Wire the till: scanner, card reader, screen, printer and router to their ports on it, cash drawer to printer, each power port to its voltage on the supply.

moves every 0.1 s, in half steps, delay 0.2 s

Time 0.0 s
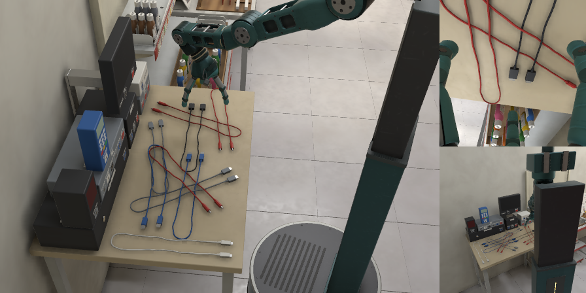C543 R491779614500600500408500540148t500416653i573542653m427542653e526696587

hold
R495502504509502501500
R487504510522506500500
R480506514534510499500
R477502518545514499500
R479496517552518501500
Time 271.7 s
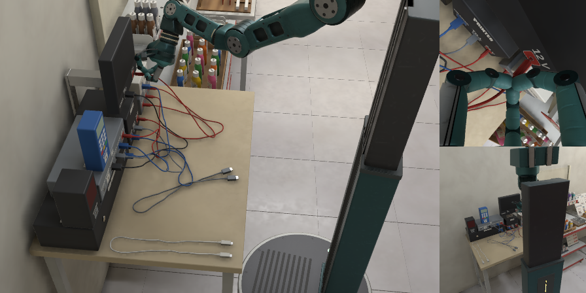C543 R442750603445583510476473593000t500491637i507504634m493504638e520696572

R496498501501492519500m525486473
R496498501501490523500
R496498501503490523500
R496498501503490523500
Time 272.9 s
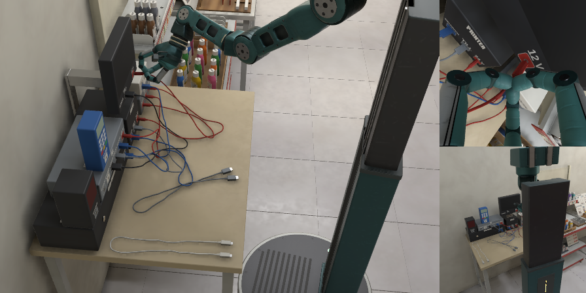C543 R441750604427568504474466590000t500491637i506504634m493504638e527701572

R468496502
R468498500
R466498501501500504500t500521483
R468500500
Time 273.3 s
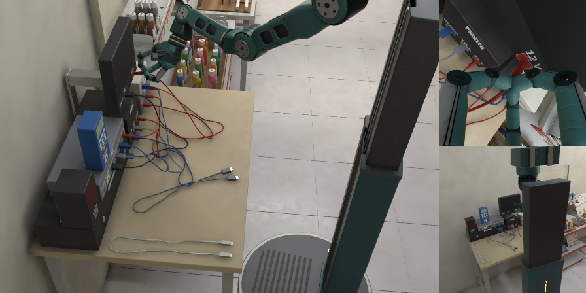C543 R441749604427568504474466590000t500491637i506504634m493504637e525699573

hold
R478504498
R488504496
R492504497
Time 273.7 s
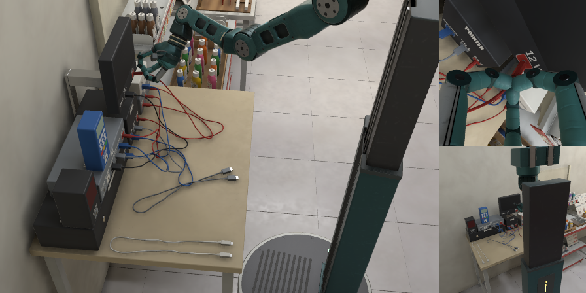C543 R441749604427568504474466590000t500491637i506504634m493504637e525699573

R497502497
R496500500
R494500502
R494498502
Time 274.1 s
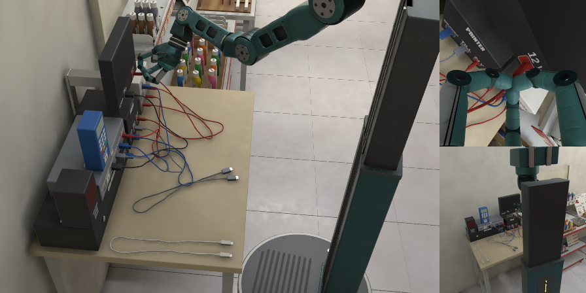C543 R441750603426567505474465590000t500492637i506504634m493504638e527702572

hold
hold
hold
hold
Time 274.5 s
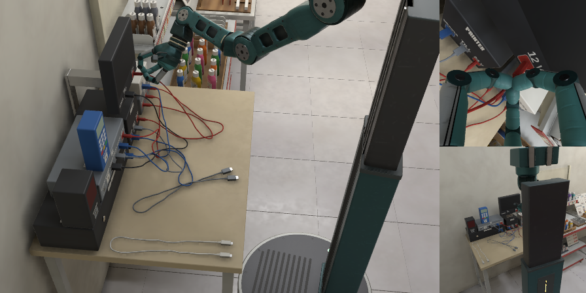C543 R441750603426567504474465590000t500492637i506504634m493504638e527701572

R495498498
hold
R496500500
hold
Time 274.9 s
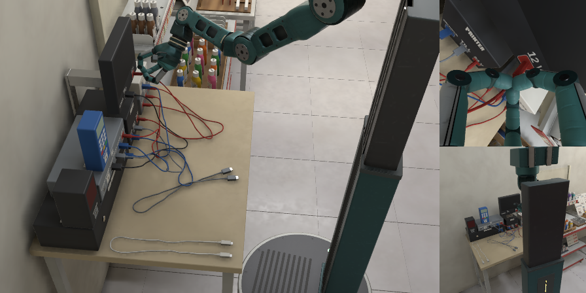C543 R441750603426567505474465590000t500492637i507504635m493504638e527701572

hold
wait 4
R496498500501500502500
R494498500
R489498500
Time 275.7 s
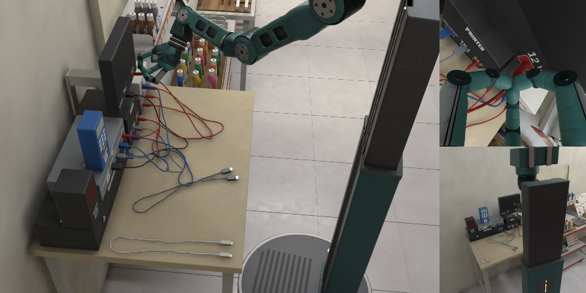C543 R441750603426567505474465590000t500492637i507504635m493504638e527701572

R486496501
R481496501
R475494503
R471494503
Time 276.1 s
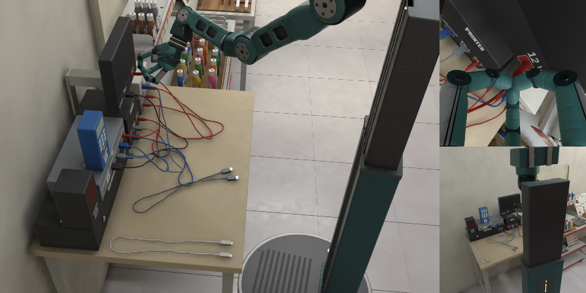C543 R440750603426567505474465590000t500492637i507504635m493504638e526701572

R469494504
R465492503
R463492504
R461492505
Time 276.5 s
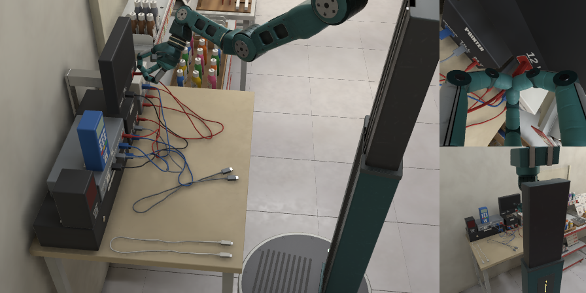C543 R440750603426568504474466590000t500491637i507504634m493504638e525699573

R465494503
R469494504
R468494502
R468496502
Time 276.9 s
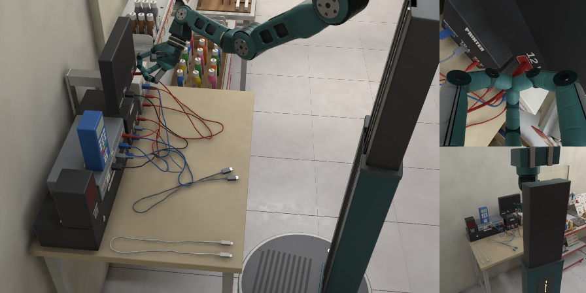C543 R440750603427568504474466590000t500491637i507504634m493504637e525699573

hold
R468498502
R467496504
hold
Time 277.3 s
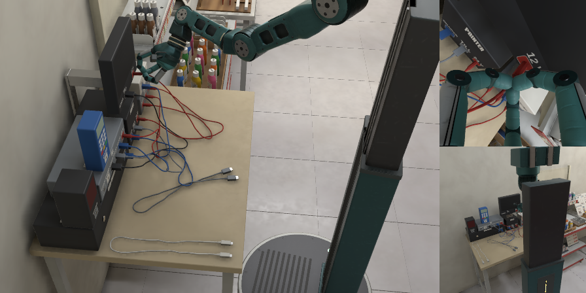C543 R440750603426568504474466590000t500491637i507504634m493504637e525699573

hold
R471494503
R481494501
R491498499
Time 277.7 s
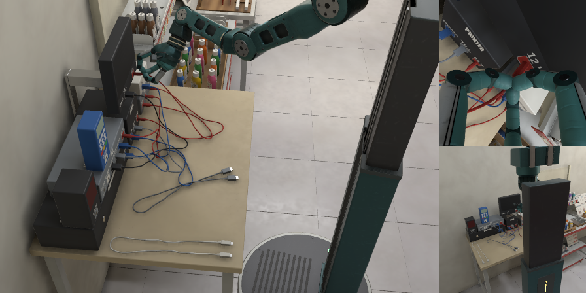C543 R440750603426568504474466590000t500491637i507504634m493504637e525699573

R497500499
R499500498
R501500497
R500500500
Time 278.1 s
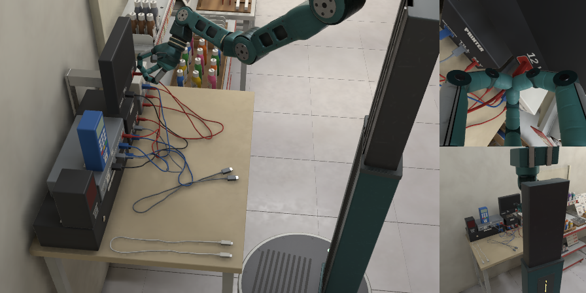C543 R440750603426567505474465590000t500492637i507504635m493504638e527701572

Rt500519484i483490482m524486475
Rt500516488i487493487m520488481
Ri488493488m520489482
R502498499t500510492i492496492m513492487
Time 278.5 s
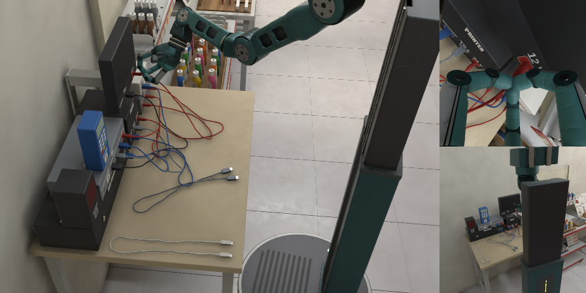C543 R440750603425566505474465590000t500492637i507504635m493504638e527702572

Rt500499497i502501498m501499495
Rt500491499i508505501m492505498
Rt500490500i509505502m491505499
Rt500491501m491505501
R502500499t500497500m496502501
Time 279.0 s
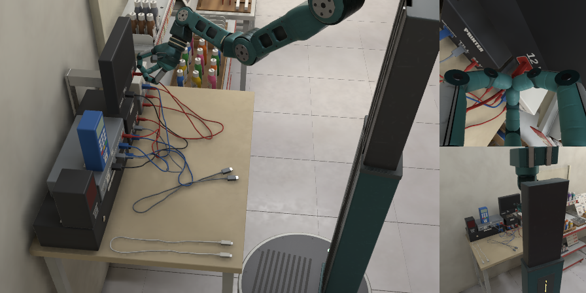C543 R440750603425566505474465590004t500489636i509505634m492505635e527702572

hold
hold
R500500500
hold
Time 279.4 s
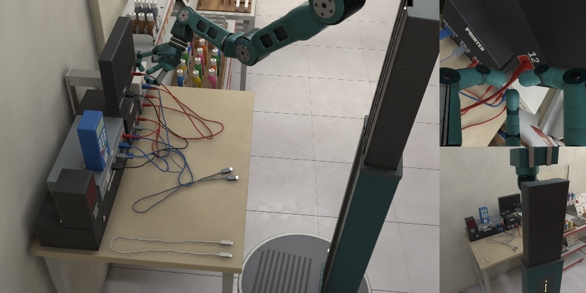C543 R441750603425566505474465590020t500481636i515509636m484509636e527702571

R504498500
R506496500
R508494499
R510488498
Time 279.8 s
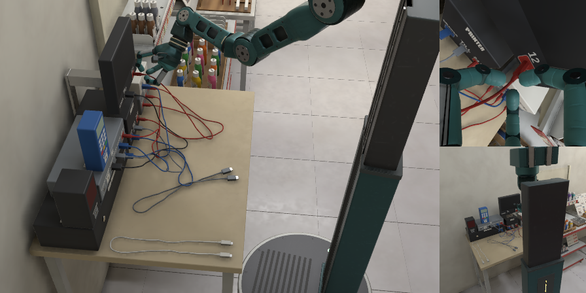C543 R441750603425566505474465590020t500481636i515509636m484509637e528702571

R519478499
R526468496
R526466485506492504500t500503499i496498498m504498498
R521468472510482509500t500502500i499499500m502499500
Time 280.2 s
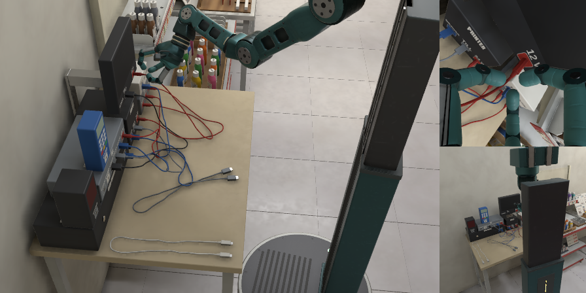C543 R443747603425566505474465590020t500481636i515509636m484509637e530704570

R513474458516474513500t500504498i495497497m505497497
R507480448521468515500t500500501i501501501m499500501
R504486434527460519500
R501490426530454520500
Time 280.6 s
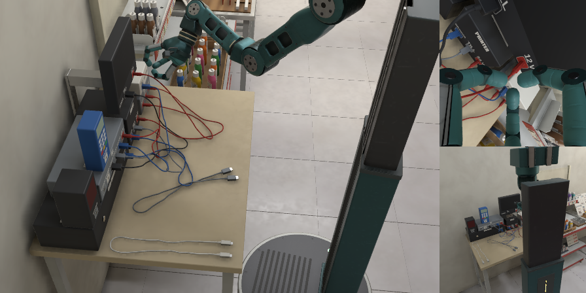C543 R448740598422562501467457584015t500484636i513508635m487508636e534709567

R501498422533448519500
R502504419537444517500
R505514416539440517500
R507520415541436516500
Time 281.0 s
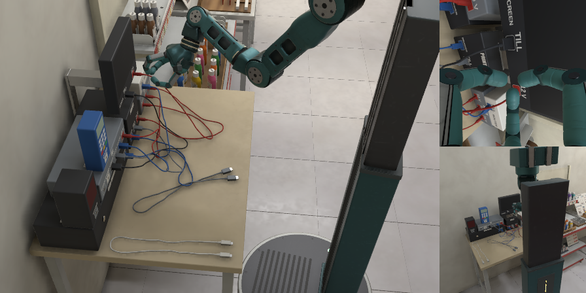C543 R448738583416553487451436559017t500483637i514508636m486508636e537714560

R514530417541432511500
R521538418542430507500
R527546422541428501500
R534554428542426498500
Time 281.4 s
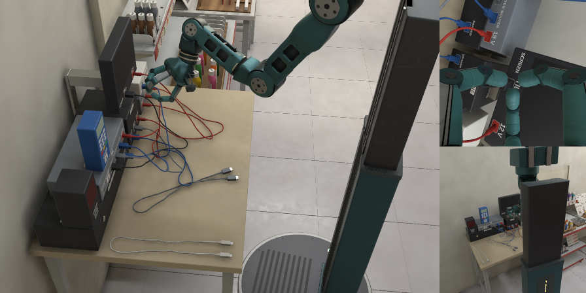C543 R450742565421551465442420514017t500483637i515508636m485508637e538717553

R544562437540426493500
R550570443541426490500
R556572452540428486500
R565574457538428483500
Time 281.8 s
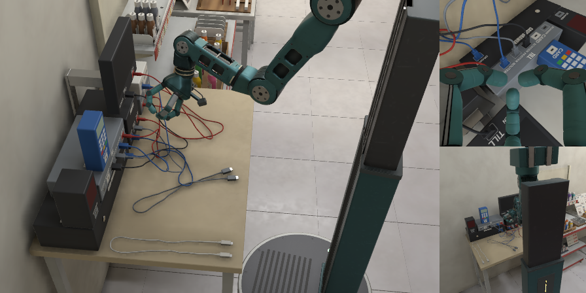C543 R457754550446565447448424460017t500483637i515508636m485508637e537718546

R571574463537428481500
R575574468535426480500
R578572473533426476500
R579566477531426475500
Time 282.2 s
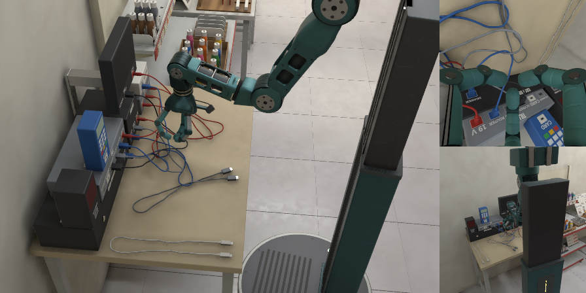C543 R471769540483584449472446421017t500483637i515508636m485508637e539720539

R581560481531428475500
R578554486527430476500
R572544491523436478500
R566538493520442479500
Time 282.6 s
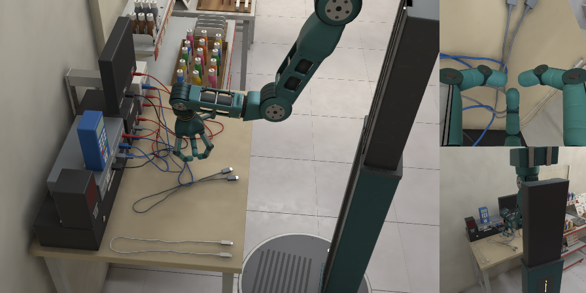C543 R488784536521593470511467406017t500483637i515508636m485508637e544722532

R553530494517452483500
R542522496514462486500
R522510500508478493500
hold
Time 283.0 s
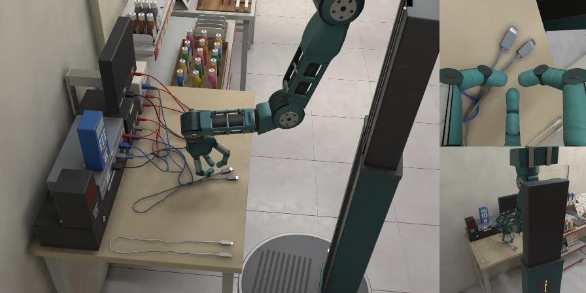C543 R502792535542591498546477414017t500483637i515508636m485508637e551724528

R500500500
hold
R502504499
R513516501
R525532503
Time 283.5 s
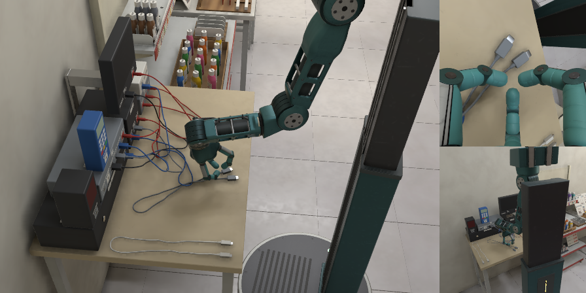C543 R505793535545589505553478418017t500483637i515508636m485508637e552725527

R526540505
R517542504
R507538501
R502532499
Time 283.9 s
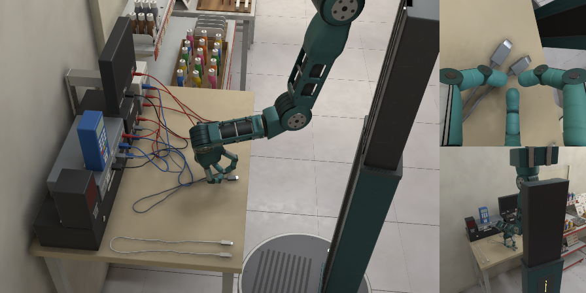C543 R509798535545589505553478418017t500483637i515508636m485508637e555725528

R500522500
R504522500t500500502i498499500m502499500
R505520502499502498500t500502502i496498500m503499501
Rt500503502
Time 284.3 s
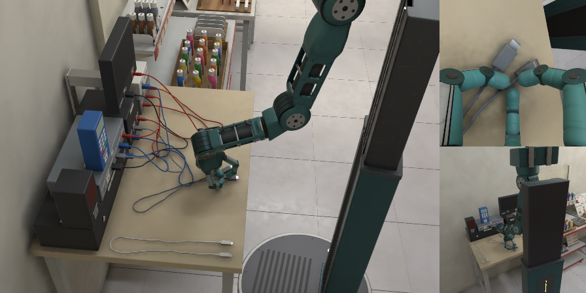C543 R509804535544589505553478418014t500486634i515508636m487508635e554725527

Rt500503502m502499502
Rt500503501i497498501m502499501
Rt500503501i497498501m502499502
Rt500503501m502499502
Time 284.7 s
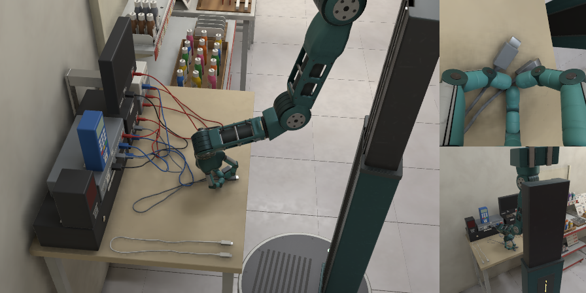C543 R509804535544590504553478418007t500489635i511507635m490506635e553725528

Rt500503501i497499502m502499502
Rt500499501i497498502m502499502
Ri497498501m503498501
R510518504i496498501m499501501
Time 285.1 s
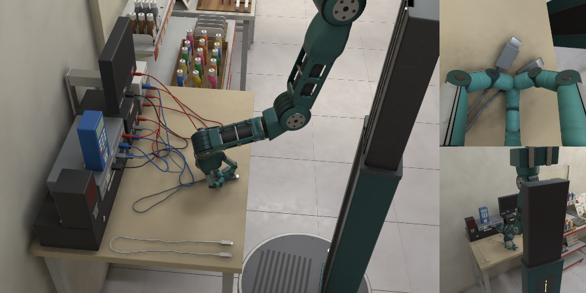C543 R509804535543590504553478418001t500492636i508505635m492505635e554725528

hold
Ri496498500
Ri496498500
hold
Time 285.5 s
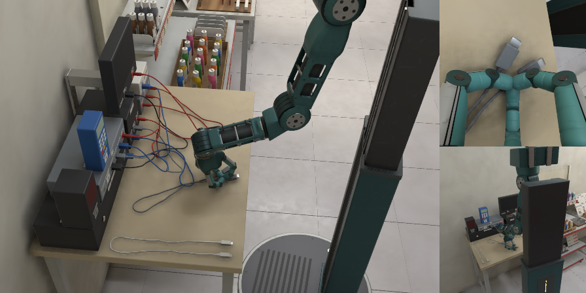C543 R509804535543590504553478418000t500492636i506503636m492505635e554725528

hold
Ri496498500
hold
hold
Rt500503498i495497497m503498498
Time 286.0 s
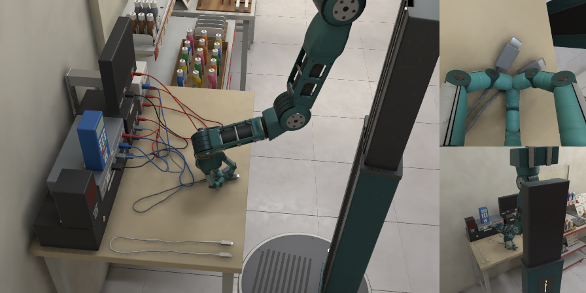C543 R509804535543590504553478418000t500492636i506503636m492505635e554725528

Rt500510493i487492489m512493491
Rt500516487i480488479m519489482
Rt500517486i478487477m520488480
R510516504
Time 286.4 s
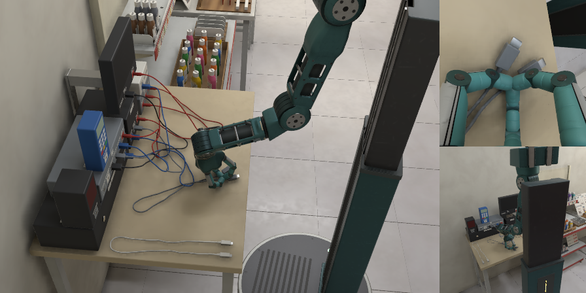C543 R509804535543590504553478418000t500493635i505503635m492504634e554725528

R510514504
R510512504
R510510504
R510506504
